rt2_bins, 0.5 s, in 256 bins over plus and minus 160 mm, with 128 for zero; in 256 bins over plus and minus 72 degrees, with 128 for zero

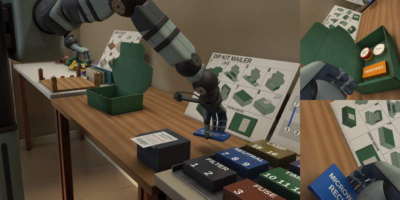R 400 -561 865, 1 0 -100, 94 34 1, 52, tips 13 5 104, 18 70 106, 3 70 105, -11 69 102. L 356 256 982, 8 -10 -99, -57 81 -13, 20, tips 13 -23 104, 17 -55 105, 3 -56 106, -11 -56 102. Base. Camera -296 -1170 1198, 58 78 -25, 80 -60 0

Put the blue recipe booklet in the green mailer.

0 128 128 132 128 128 128 136 128 128 128 128 128 128 128 128 128 128 128 128 128 128 128 128 128 128 193 128 128 128 128 128 128 128 128 128 128 128 128 128 128 128
